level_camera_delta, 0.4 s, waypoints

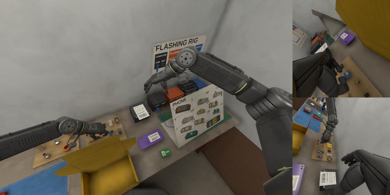R 49 359 375, 0 100 0, -99 0 15, 81, tips 13 -10 103, 18 89 104, 3 90 105, -11 90 102, -24 88 86. L -248 597 264, 0 100 -1, -92 0 -39, 5, tips 15 -26 90, 15 -53 92, 6 -36 63, -8 -34 55, -18 -33 50. Base. Camera 1454, 0 72 69, 100 0 0

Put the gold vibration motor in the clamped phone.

R500500499t500500500i500500500m500500500r500500500l500500500 L503584500501502500500t500500500i500501500m500500500r500500500l500500500 B500500500
